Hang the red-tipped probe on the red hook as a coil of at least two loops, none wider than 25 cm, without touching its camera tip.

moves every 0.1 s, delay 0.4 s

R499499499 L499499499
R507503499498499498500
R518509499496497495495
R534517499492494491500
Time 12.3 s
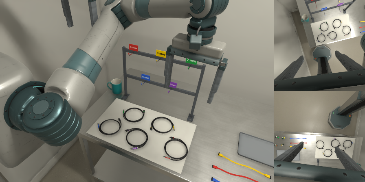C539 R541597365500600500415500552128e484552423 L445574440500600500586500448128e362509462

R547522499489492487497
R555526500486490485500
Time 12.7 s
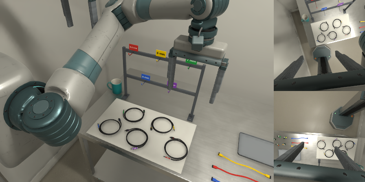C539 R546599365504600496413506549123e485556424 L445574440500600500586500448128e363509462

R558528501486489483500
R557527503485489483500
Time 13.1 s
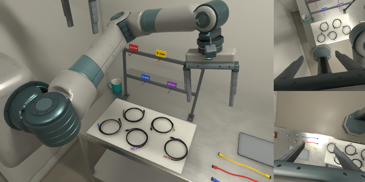C539 R566609366523596482411528537117e487571427 L445574441500600500586500448128e363509462

R552529507486488482500
R550529509486488483500
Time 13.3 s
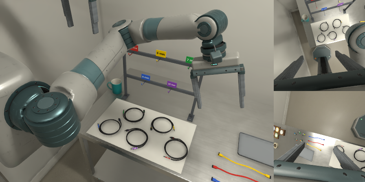C539 R573613366531592477412537530117e487575428 L445574441500600500586500448128e363509462

R548529510486488483495
R545529512486488483500
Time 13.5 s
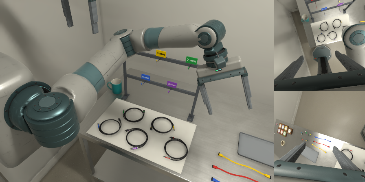C539 R585619367543585470415550518111e487589429 L445574440500600500586500448128e362509462

R542530513486488483497
R539530515486488483500
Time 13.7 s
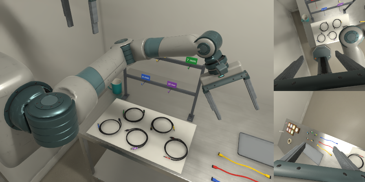C539 R592623368551579467419557511111e487594429 L445574441500600500586500448128e362509462

R537531515486487483497
R535532516486487483500
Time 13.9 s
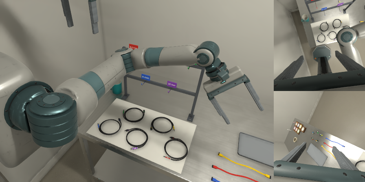C539 R602629371563569464425566498106e486609427 L445574440500600500586500448128e362509462

R533533516487486483497
R532533517487486483500
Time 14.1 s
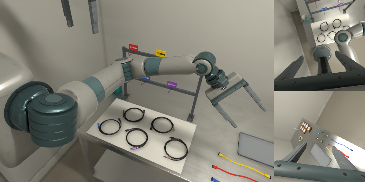C539 R609635373571560464432573487103e485619425 L445574440500600500586500448128e362509462

R530532516487485484500
R529532515487485484500
